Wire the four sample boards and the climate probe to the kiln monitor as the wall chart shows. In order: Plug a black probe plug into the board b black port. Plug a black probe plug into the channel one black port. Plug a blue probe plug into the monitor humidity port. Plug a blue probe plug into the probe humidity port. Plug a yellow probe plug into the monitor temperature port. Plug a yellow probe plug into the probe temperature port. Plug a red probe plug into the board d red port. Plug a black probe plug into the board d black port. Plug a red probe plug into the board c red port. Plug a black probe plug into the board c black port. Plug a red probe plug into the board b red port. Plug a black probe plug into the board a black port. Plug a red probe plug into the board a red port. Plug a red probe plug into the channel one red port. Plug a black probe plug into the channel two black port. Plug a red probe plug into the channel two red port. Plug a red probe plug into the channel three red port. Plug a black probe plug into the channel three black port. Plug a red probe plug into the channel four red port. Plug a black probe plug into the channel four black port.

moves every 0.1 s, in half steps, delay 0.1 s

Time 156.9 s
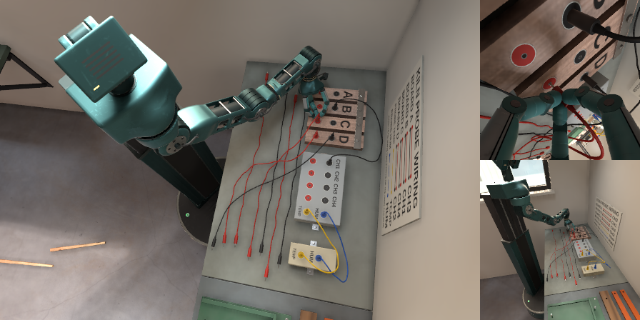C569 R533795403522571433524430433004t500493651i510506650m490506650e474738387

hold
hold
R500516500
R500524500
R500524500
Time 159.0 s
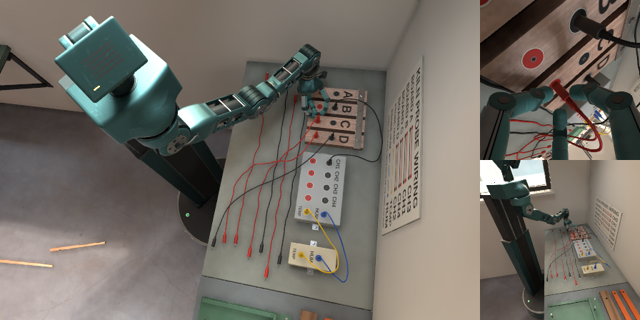C569 R532794406522571433524430433025t500482652i519511652m481511652e474737389

R486448537498498499500t500499500m502499500
R490464525491484499500
R496486509482466497500
R496498502475454497500
R499498502471450497500
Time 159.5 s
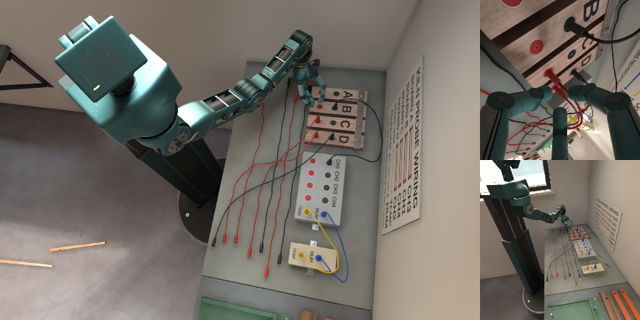C569 R530785412535565432534424444023t500480652i517510652m483510652e472735394

R500498503469448495500
R502498504468448497500
R502496504468448497500
R501496506467448499500
R499496504465450498500
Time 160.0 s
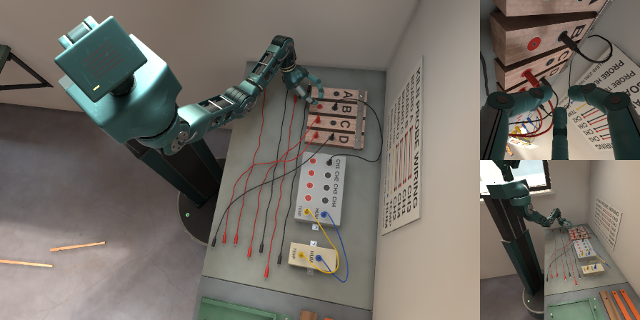C569 R532783414568545442548413489023t500480652i517510652m483510652e462743393

R502496504464452499500
R501498506463452501500
R501500506461452500500
R501500506460452499500
R501500506460454499500
